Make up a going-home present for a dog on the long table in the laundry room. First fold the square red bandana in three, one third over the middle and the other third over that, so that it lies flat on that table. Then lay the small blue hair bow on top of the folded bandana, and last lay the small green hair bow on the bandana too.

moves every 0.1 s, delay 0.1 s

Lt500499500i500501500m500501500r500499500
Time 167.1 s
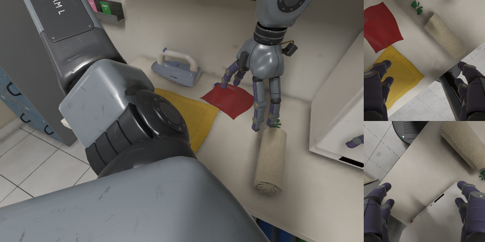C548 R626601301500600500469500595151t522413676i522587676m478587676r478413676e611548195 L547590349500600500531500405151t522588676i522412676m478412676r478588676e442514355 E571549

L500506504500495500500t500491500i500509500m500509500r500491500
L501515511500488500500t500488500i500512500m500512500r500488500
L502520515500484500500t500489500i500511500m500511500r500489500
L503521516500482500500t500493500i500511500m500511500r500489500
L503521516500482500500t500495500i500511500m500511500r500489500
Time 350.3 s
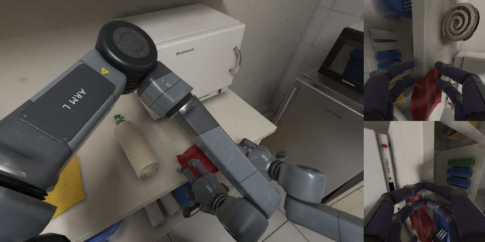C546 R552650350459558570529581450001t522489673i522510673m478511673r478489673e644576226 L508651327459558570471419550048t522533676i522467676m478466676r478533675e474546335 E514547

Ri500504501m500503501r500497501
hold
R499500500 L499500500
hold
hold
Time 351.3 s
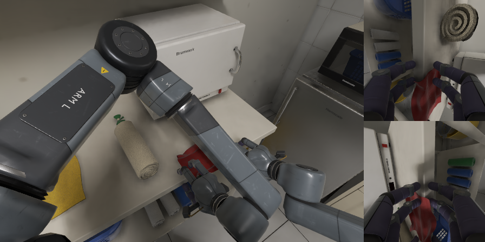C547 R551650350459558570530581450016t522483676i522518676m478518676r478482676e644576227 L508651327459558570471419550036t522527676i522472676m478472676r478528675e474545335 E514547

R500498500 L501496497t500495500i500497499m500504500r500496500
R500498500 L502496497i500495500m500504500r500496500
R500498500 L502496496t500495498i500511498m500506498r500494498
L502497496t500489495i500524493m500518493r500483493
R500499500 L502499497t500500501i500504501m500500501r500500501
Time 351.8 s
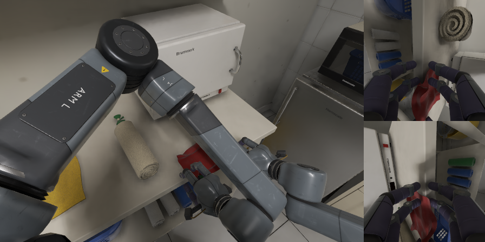C547 R551649350459558570530581450016t522483676i522518676m478518676r478482676e644575226 L509648325459558570471419550024t522517675i522474676m478482675r478518675e475545335 E514547

R500499500 L502500497i500499503
R500499500 L501500497t500506503
R500499500 L501500498i500500501m500497501
hold
hold
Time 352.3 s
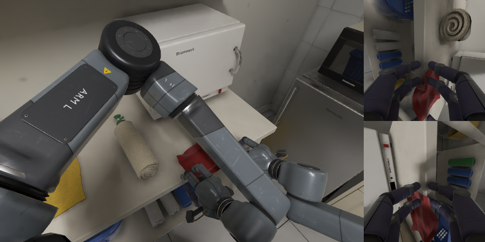C547 R551648350459558570530581450016t522483676i522518676m478518676r478482676e644575226 L510648323459558570471419550016t522517676i522482676m478483676r478517676e476545335 E514547

hold
R501500499t500506500i500496500m500495500r500505500 L501499498t500494500i500506500m500506500r500495500
R501501498 L502497496
Rt500506500i500496500m500495500r500505500 L502496495t500494500i500506500m500506500r500495500
R501501499t500506500i500496500m500494500r500505500 L502496495t500494500i500506500m500506500r500495500
R501502499t500506500i500496500m500494500r500505500 Lt500494500i500506500m500506500r500495500
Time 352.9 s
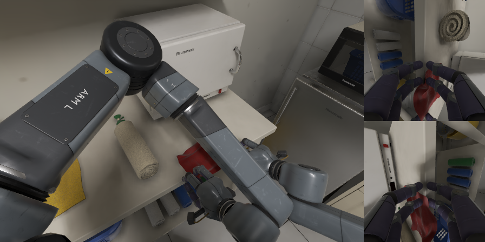C547 R552648350459558570530581450007t522489676i522514676m478513676r478487676e644575226 L511647322459558570471419550005t522512676i522488676m478488676r478513676e476545334 E514547

R501502498t500506500i500496500m500494500r500505500 Lt500494500i500506500m500506500r500495500
Rt500506500i500495500m500499500r500505500 Lt500494499i500507499m500506499r500494499
Rt500501499i500495500m500499499r500506499 Lt500494499i500507499m500507499r500493499
Ri500494500r500507499 Li500507498r500492499
Ri500493499r500508499 Lt500491496i500513494m500512495r500489495
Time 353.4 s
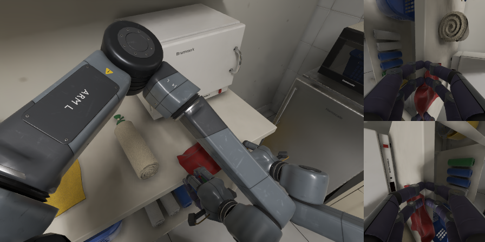C546 R552649349459558570530581450000t522494677i522510677m478511677r478491677e644575225 L511647321459558570471419550000t522507677i522491678m478492678r478510677e477545334 E514547

Ri500493499r500503499 Lt500483491i500525487m500524487r500477488
Rt500507497i500492496m500490496r500510495 Lt500475486i500536479m500535479r500466480
Rt500509496i500491495m500488495r500511494 Lt500474485i500538477m500537477r500463478
hold
Rt500508497
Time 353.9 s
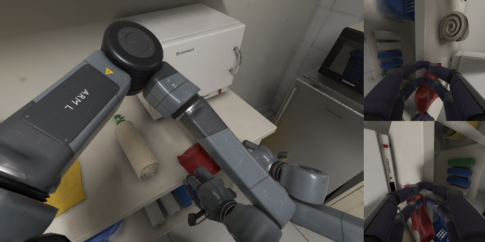C546 R552649349459558570529581450000t522493677i522508676m478511677r478491677e644575225 L511647321459558570471419550000t522505677i522492678m478493677r478509677e477545334 E514547

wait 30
Lt500480488i500532481m500530482r500470482
Lt500495495i500513491m500512492r500488492
Lt500510499i500494497m500493498r500505498
Lt500513500i500489499m500488500r500510500
Lm500487501r500511501
Lm500492501r500507501
Lt500501500m500498500r500502500
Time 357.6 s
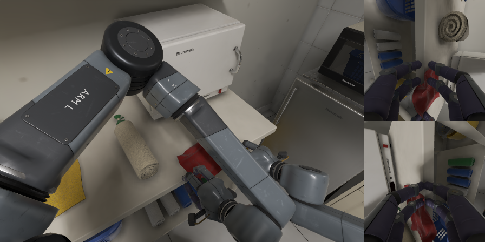C546 R552649349459558570529581450000t522493677i522508676m478511677r478491677e644575225 L511647321459558570471419550016t522518676i522483676m478481676r478518676e477545334 E514547

Lm500501500
L502500501
L504500503
L505501504
L506501504
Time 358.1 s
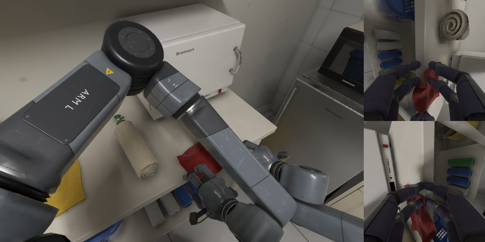C546 R552649349459558570529581450000t522493677i522508676m478511677r478491677e644575225 L512647322459558570471419550018t522519676i522482676m478481676r478519676e477545334 E514547

L504500502
hold
hold
hold
L500500501
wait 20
Lt500499500i500501500m500501500r500499500
Lt500495500i500505500m500506500r500495500
Lt500495500
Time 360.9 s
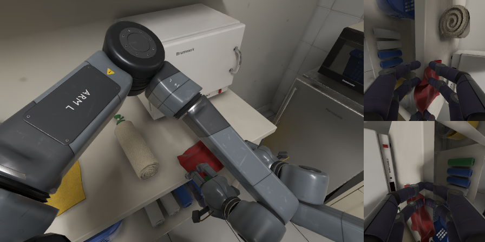C546 R552649349459558570529581450000t522493677i522508676m478511677r478491677e644575225 L514647323459558570471419550017t522518676i522482676m478481676r478519676e478545334 E514547

L499501500t500495500i500505500m500506500r500495500
Lt500495500i500505500m500506500r500495500
Lt500495500i500505500m500506500r500495500
Lt500495500i500505500m500506500r500495500
Lt500495500i500505500m500506500r500495500
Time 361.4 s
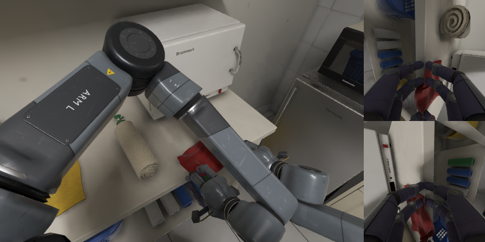C547 R552649349459558570529581450000t522493677i522508676m478511677r478491677e644575225 L514647323459558570471419550001t522510676i522489676m478490676r478511676e478545334 E514547

Lt500495500i500506500m500507500r500494500
Lt500494499i500507499m500506499r500493499
L500500501m500506498r500491498
Lt500491496i500513494m500514493r500486494
L500501501t500483491i500524487m500526486r500475487
Lt500476486i500535479m500536478r500465479
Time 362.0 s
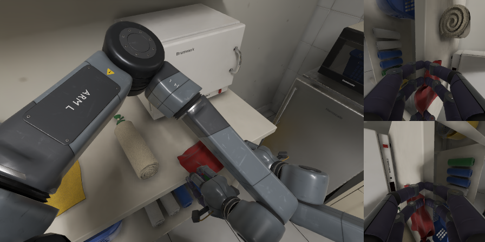C546 R552649349459558570529581450000t522493677i522508676m478511677r478491677e644575225 L514647323459558570471419550000t522506677i522492678m478493678r478509678e478545334 E514547

Lt500475486i500536478m500538477r500463478
Lr500464478
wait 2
L499500500
hold
L499501499t500479488i500532481m500532480r500468481
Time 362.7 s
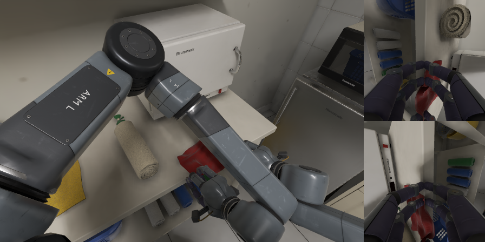C546 R552649349459558570529581450000t522493677i522508676m478511677r478491677e644575225 L513647323459558570471419550000t522505676i522492677m478494677r478508677e478546334 E514547

L499502498t500494495i500514491m500514491r500486491
L498502497t500511499i500493498m500492498r500507498
L497502497t500513499i500485499m500484499r500514499
L497503497t500514501i500485501m500482500r500515500
L497503497m500488501
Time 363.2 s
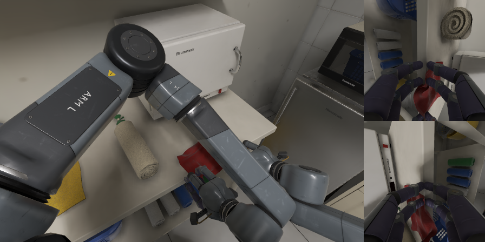C546 R552649349459558570529581450000t522493677i522508676m478511677r478491677e644575225 L513648322459558570471419550007t522514675i522488675m478488675r478514675e478546334 E514547

L497503497m500496500r500504500
L497503496r500500501
L498502497
Lr500499500
hold
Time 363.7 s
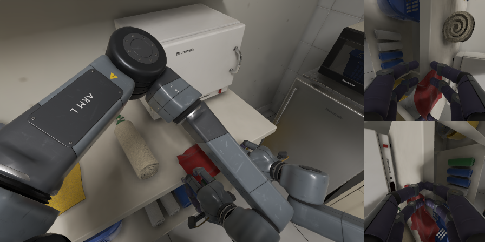C546 R552649349459558570529581450000t522493677i522508676m478511677r478491677e644575225 L511650320459558570471419550025t522522676i522478676m478477676r478523676e478548334 E514547

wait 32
L499500503t500504500i500497500m500497500r500503500
L499500505t500512500i500488500m500489500r500512500
L498501507t500513500i500486500m500487500r500514500
L498503508r500510500
L498505507i500495500
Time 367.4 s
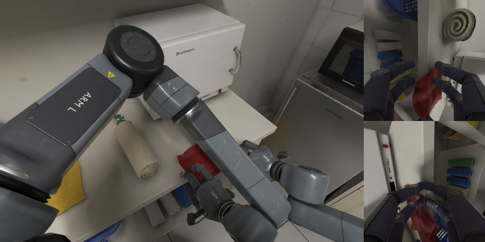C546 R552649349459558570529581450000t522493677i522508676m478511677r478491677e644575225 L511650322459558570471419550045t522533676i522468676m478468676r478532676e477547334 E514547

L499506505
L500507502
L500507500
L500506499
L500505499
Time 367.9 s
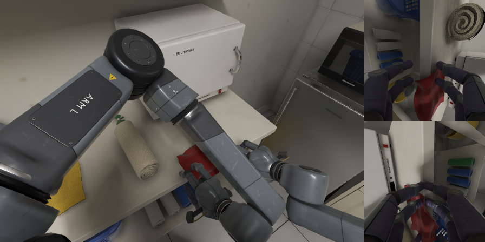C547 R552649349459558570529581450000t522493677i522508676m478511677r478491677e644575225 L510653325459558570471419550053t522536676i522464676m478464676r478536676e477549335 E514547

hold
hold
L498500503
L496500505
L495500506
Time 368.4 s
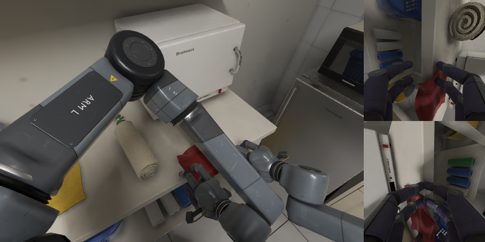C546 R552649349459558570529581450000t522493677i522508676m478511677r478491677e644575225 L510655325459558570471419550053t522536676i522464676m478463676r478536676e477549335 E514547

L495500506
L495500506
L496500505
L497499503
L499497501
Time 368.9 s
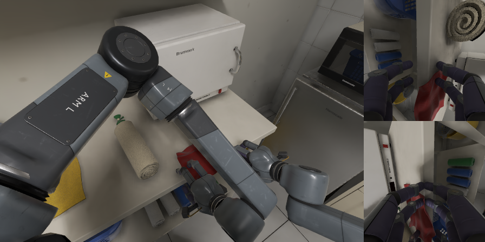C547 R552649349459558570529581450000t522493677i522508676m478511677r478491677e644575225 L507655328459558570471419550053t522536676i522464676m478463676r478536676e474548335 E514547

L501494499
L502492497
L504492493
L506494490
L504497493
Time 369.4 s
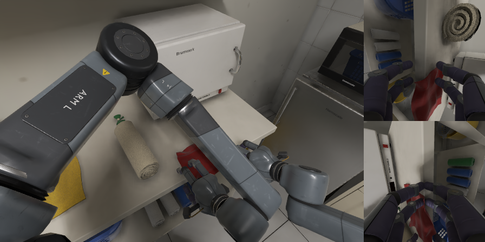C547 R552649349459558570529581450000t522493677i522508676m478511677r478491677e645575225 L509651326459558570471419550053t522536676i522464676m478463676r478536676e474546335 E514547

hold
hold
hold
hold
hold
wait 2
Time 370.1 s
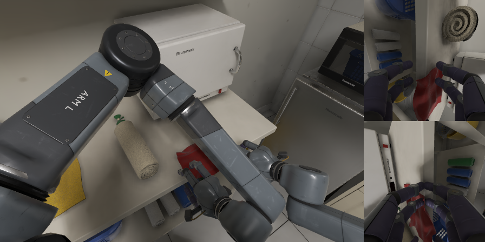C546 R552649349459558570529581450000t522493677i522508676m478511677r478491677e644575225 L509651325459558570471419550053t522536676i522463676m478463676r478536676e475547335 E514547

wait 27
L502504498
L505508497
L505509498
L503507499
R499499501 L501505500
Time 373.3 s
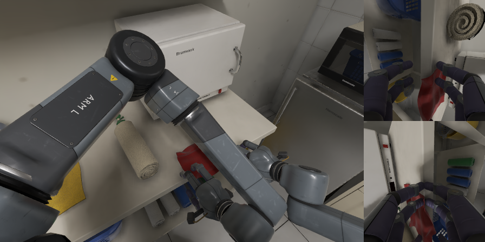C546 R552649349459558570529581450000t522493677i522508676m478511677r478491677e644575225 L511654324459558570471418550053t522536676i522463676m478463676r478536676e477549334 E514547

R499498502 L500503501
R499497502 L498502502
R499497503 L496501504
R499497503 L494500506
R499496504 L493500507
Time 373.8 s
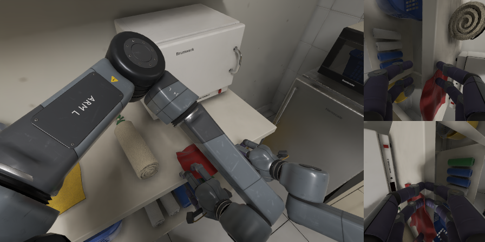C546 R552648350459559570529581449000t522494676i522509677m478511677r478491677e644575226 L510655325459558570471418550054t522536676i522463676m478463676r478538676e477550335 E514547

R498495504 L494501506
R498495504501500500500 L494501505
L496499504r500498500
L499497502
L500494500r500499500
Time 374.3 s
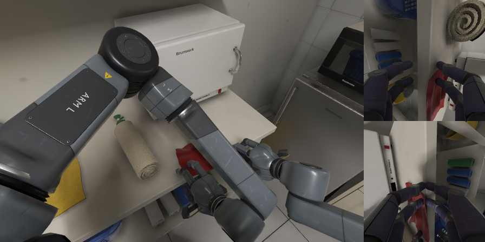C546 R552647350459559570529581449000t522495676i522510677m478511677r478491677e644574226 L507655328459558570471418550054t522536676i522464676m478463676r478537676e474548336 E514547

L501492498
L503492496
L505493494r500501500
L504496496
hold
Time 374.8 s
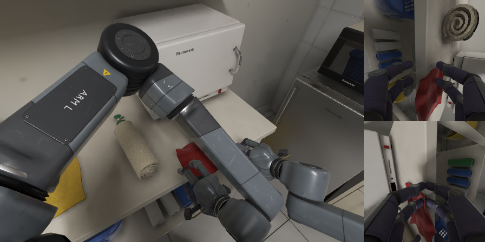C546 R552647350459559570529581449000t522495676i522510677m478511677r478491677e645574226 L509651326459558570471419550054t522536676i522463676m478463676r478536676e474547335 E514547

hold
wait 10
L501501504t500498500i500502500m500501500r500498500
L504502508t500495500i500505500m500505500r500495500
L506502510t500494500i500505500
L506502508t500495500i500505500m500505500r500495500
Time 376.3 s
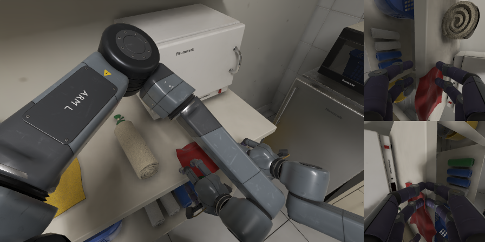C546 R552647350460559570529581449000t522495676i522510677m478511677r478491677e645574226 L510651327459558570471419550050t522534676i522465676m478465676r478535676e475547335 E514547

L505501505t500499500i500501500m500501500r500499500
L504500502t500494498i500508498m500507498r500492498
L503498501t500499500i500502500m500503500r500498500
L501497500t500496499i500506499m500505499r500495499
L500495500t500502501i500498501m500499501r500501501
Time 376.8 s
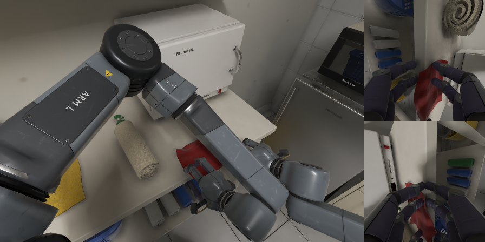C546 R552647350459559570529581449000t522495676i522510677m478511677r478491677e644574226 L513651329459558570471419550035t522527675i522473675m478472675r478527675e475547335 E514547

L499494500e499493500
L500493499e501493499
L501494498i500499500
L501494498
L500494499
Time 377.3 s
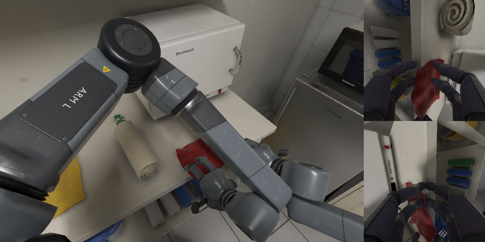C546 R552647350460559570529581449000t522495676i522510677m478511677r478491677e645574226 L514648329459558570471419550038t522529676i522471676m478472676r478528676e476544335 E514547

L499496502
L498498503
L498499502
hold
hold
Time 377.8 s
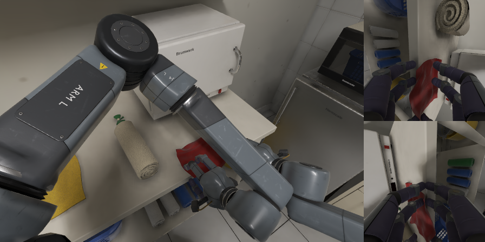C546 R552647350459559570529581449000t522495676i522510677m478511677r478491677e644574226 L513646329459558570471419550038t522529676i522471676m478472676r478528676e475543335 E514547

hold
hold
hold
L499500501
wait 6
L500501501t500495500i500505500m500504500r500495500
hold
L501502500t500495500i500505500m500504500r500495500
L501502499t500495500i500505500m500504500r500495500
L500502498t500495500i500505500m500504500r500495500
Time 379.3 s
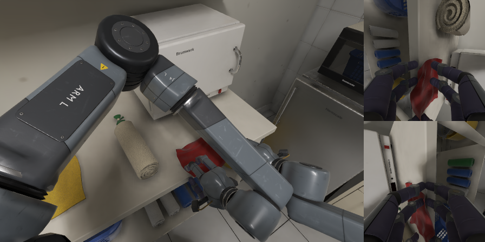C546 R552647350460559570529581449000t522495676i522510677m478511677r478491677e644574226 L514646329459558570471419550028t522524676i522476676m478475676r478524676e475543335 E514547

L500502499t500495500i500505500m500504500r500495500
L501503499t500495500i500505500m500504500r500495500
L501503499t500495500i500505500m500504500r500495500
L500502499t500495500i500505500m500504500r500495500
L500502499t500495500i500505500m500504500r500495500
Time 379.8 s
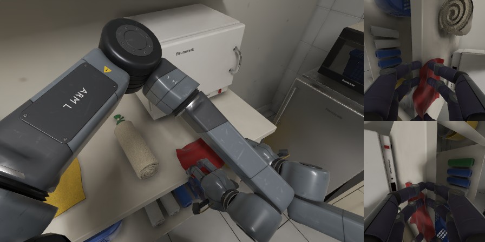C546 R552647350459559570529581449000t522495676i522510677m478511677r478491677e644574226 L514648328459558570471418550011t522515676i522484676m478482676r478515676e476544335 E514547

L500502499t500495500i500505500m500504500r500495500
L500502499t500495500i500505500m500504500r500495500
L500502499t500495500i500505500m500504500r500495500
L501502499t500495500i500505500m500504500r500495500
Lt500494500i500506500m500505500r500495500
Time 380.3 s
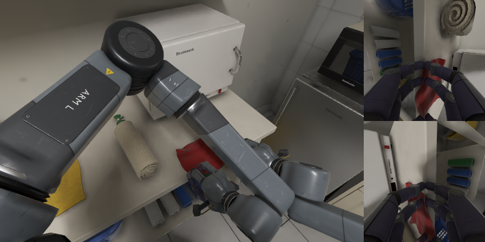C546 R552647350459559570529581449000t522495676i522510677m478511677r478491677e644574226 L515649327459558570471418550000t522507676i522490676m478487676r478508676e477545334 E514547

Li500507499m500505500r500494500
Lt500497499i500508499m500506500
Lt500498498m500507499r500497499
L499501501m500508499
Lt500495498i500507497m500505498r500494498
Lt500490496i500514494m500511495r500486494
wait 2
